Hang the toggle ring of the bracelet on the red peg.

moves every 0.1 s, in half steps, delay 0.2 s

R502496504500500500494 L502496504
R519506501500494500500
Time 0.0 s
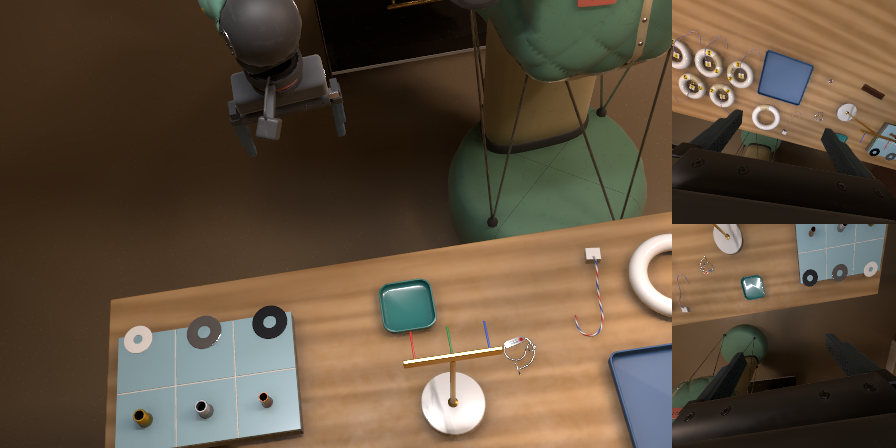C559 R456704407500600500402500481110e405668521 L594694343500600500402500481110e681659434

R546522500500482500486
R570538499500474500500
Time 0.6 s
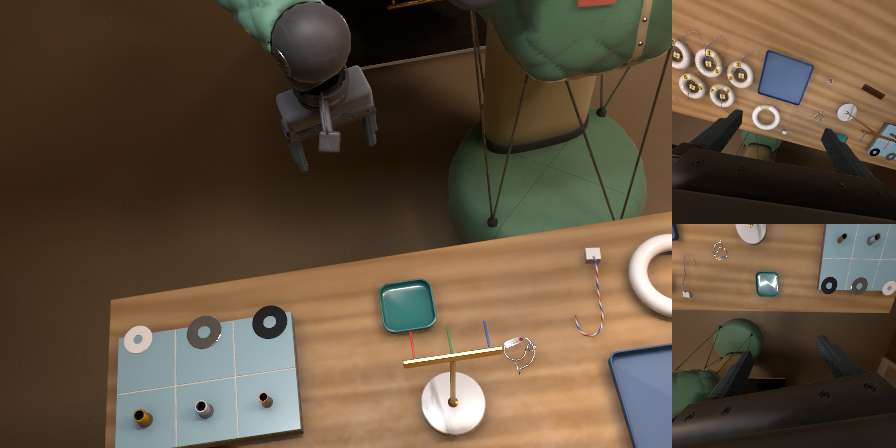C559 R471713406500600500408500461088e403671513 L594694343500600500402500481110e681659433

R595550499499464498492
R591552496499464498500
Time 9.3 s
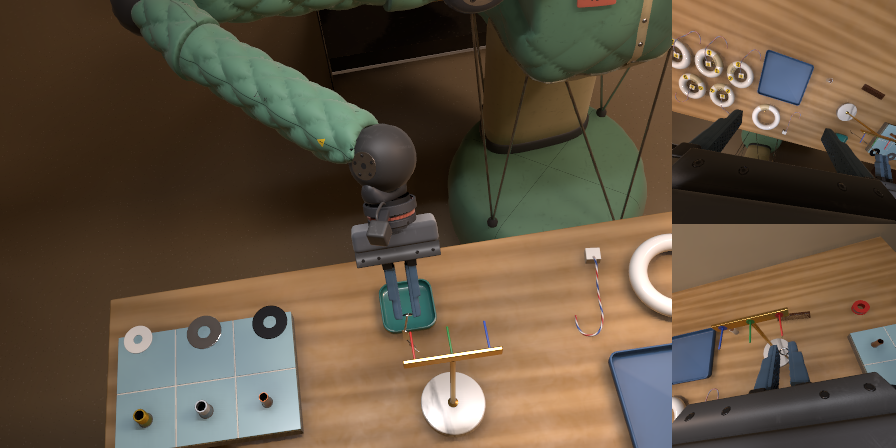C559 R490741357509570429401500488013e394706485 L594694343500600500402500481110e681659434

hold
hold
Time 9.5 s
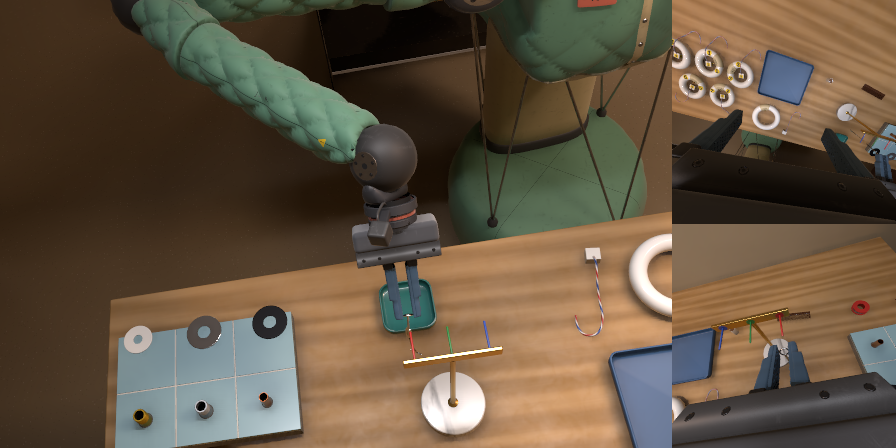C559 R490741357509570429401500488013e394706485 L594694343500600500402500481110e681659434

hold
R500496504
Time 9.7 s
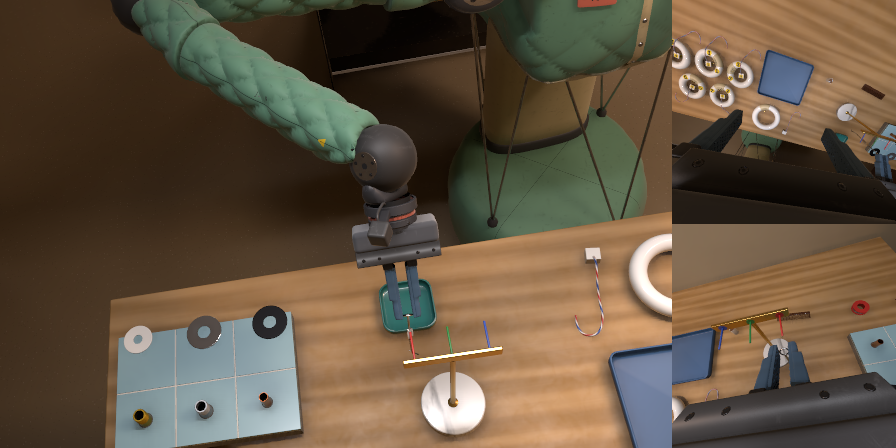C559 R490741357509570429401500488013e394706485 L594694343500600500402500481110e681659434

hold
hold
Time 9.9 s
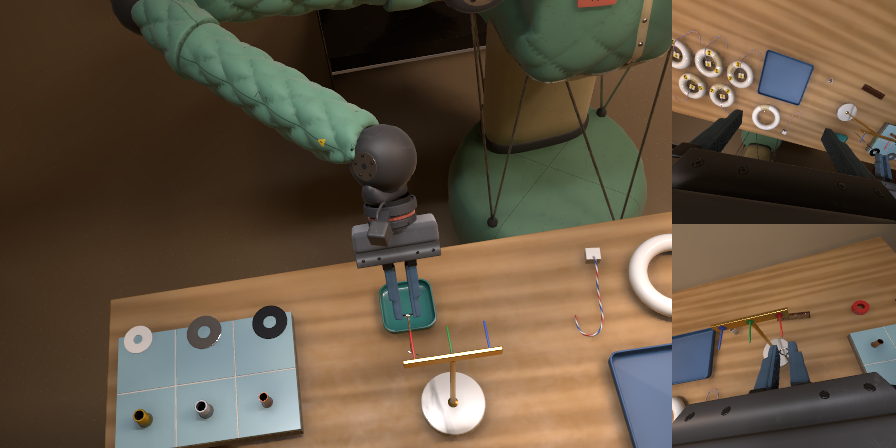C559 R490741357509570429401500488013e394706485 L594694343500600500402500481110e681659434

hold
hold
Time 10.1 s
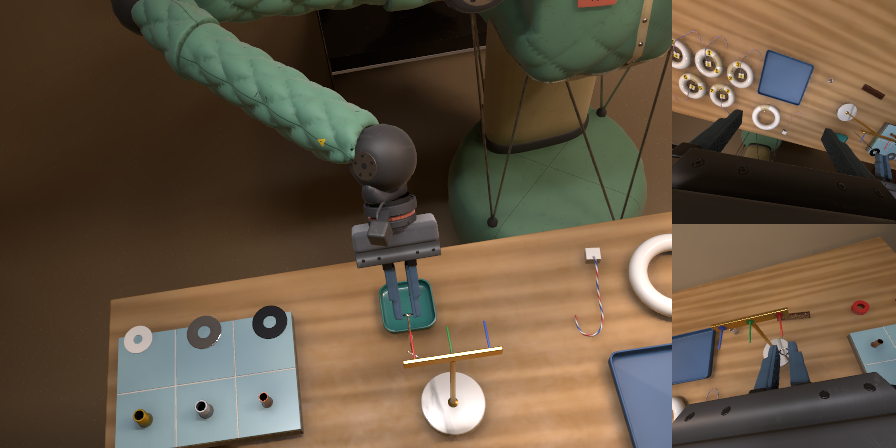C559 R490741357509570429401500488013e394706485 L594694343500600500402500481110e681659434

hold
hold
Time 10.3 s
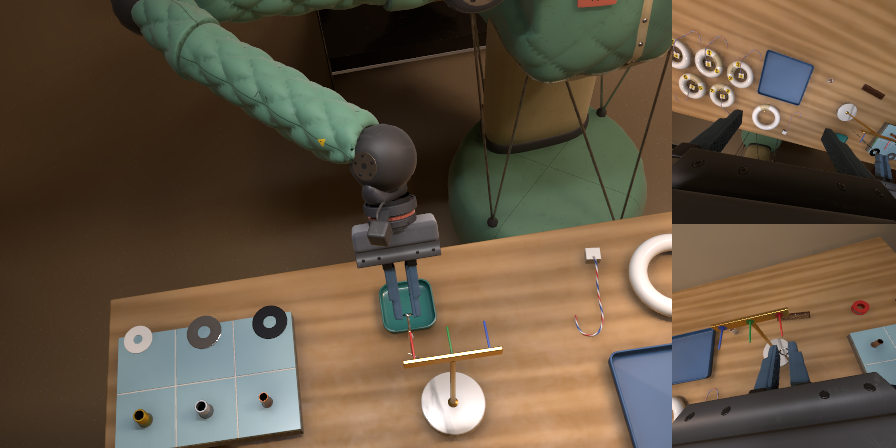C559 R490741357509570429401500488013e394706485 L594694343500600500402500481110e681659434

hold
hold
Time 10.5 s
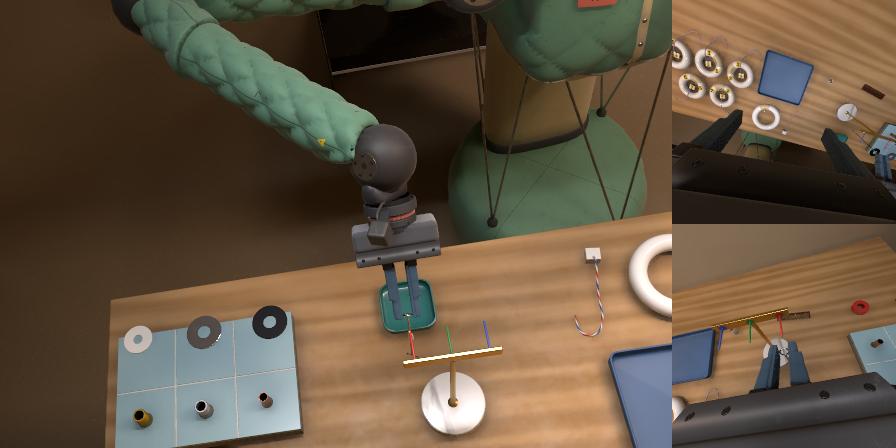C559 R490741357509570429401500488013e394706485 L594694343500600500402500481110e681659434

hold
hold
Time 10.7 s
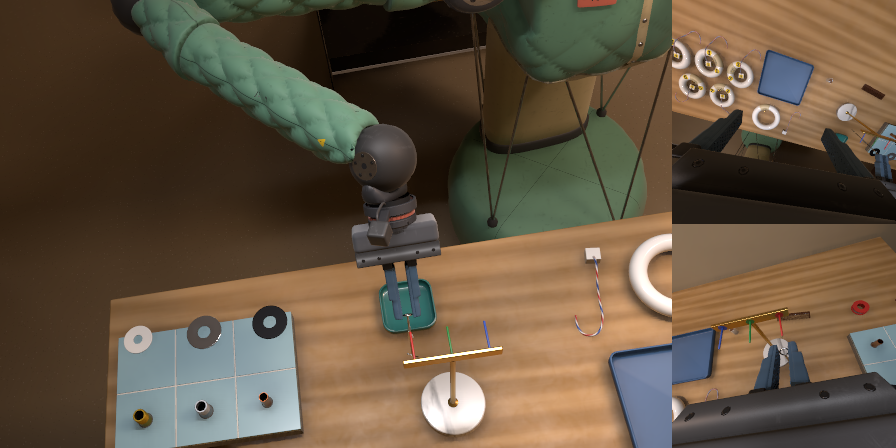C559 R490741357509570429401500488013e394706485 L594694343500600500402500481110e681659434

hold
hold
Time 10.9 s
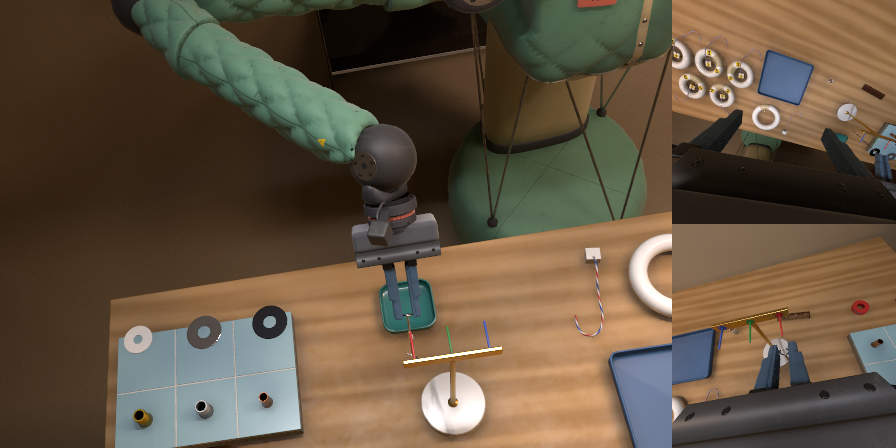C559 R490741357509570429401500488013e394706485 L594694343500600500402500481110e681659434

hold
hold
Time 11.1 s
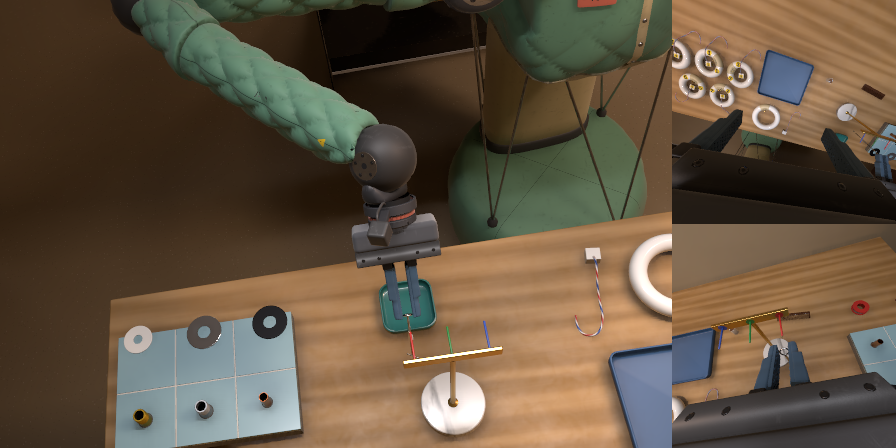C559 R490741357509570429401500488013e394706485 L594694343500600500402500481110e681659434

hold
hold
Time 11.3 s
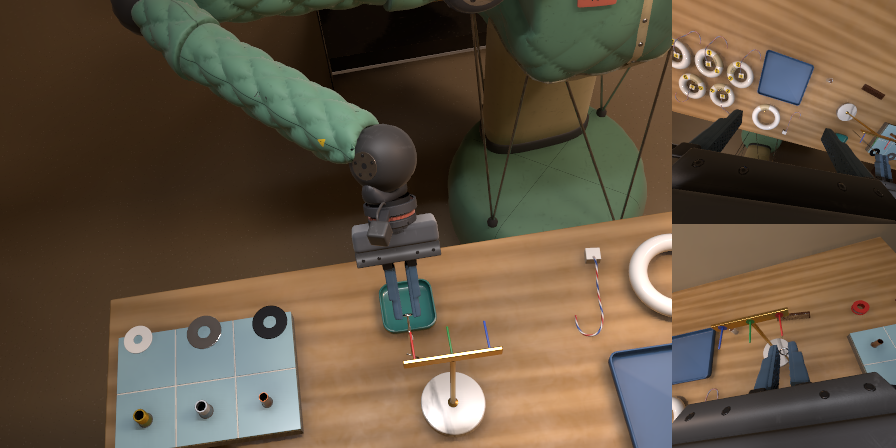C559 R490741357509570429401500488013e394706485 L594694343500600500402500481110e681659434

hold
hold
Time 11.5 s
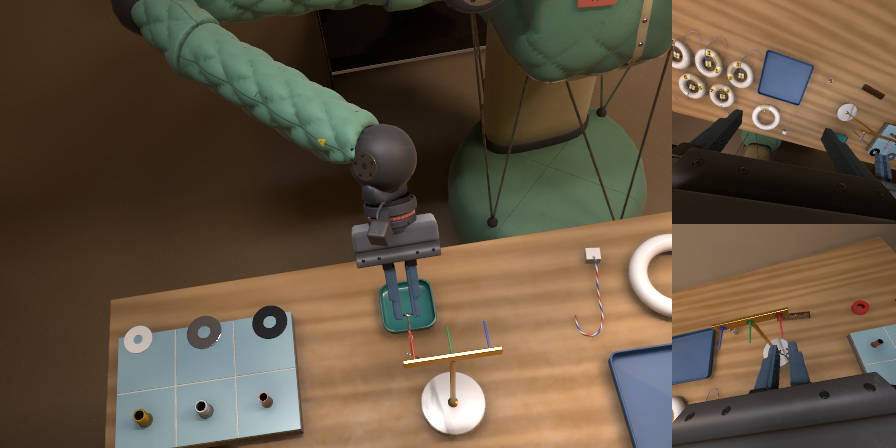C559 R490741357509570429401500488013e394706485 L594694343500600500402500481110e681659434

hold
hold
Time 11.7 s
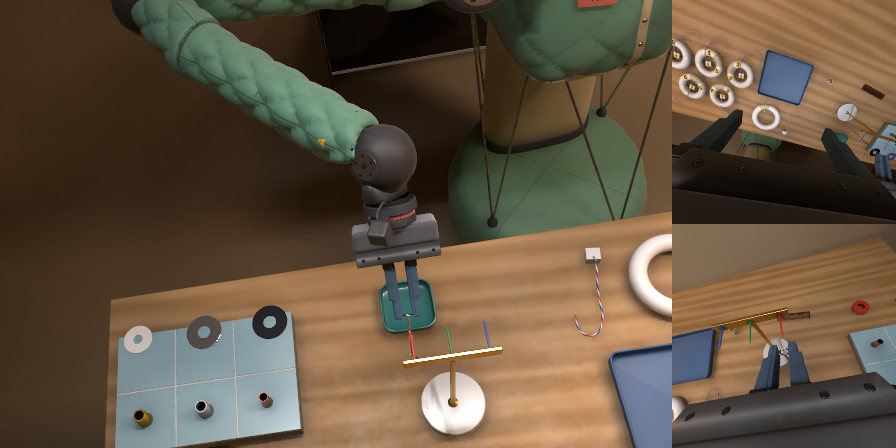C559 R490741357509570429401500488013e394706485 L594694343500600500402500481110e681659434

hold
hold
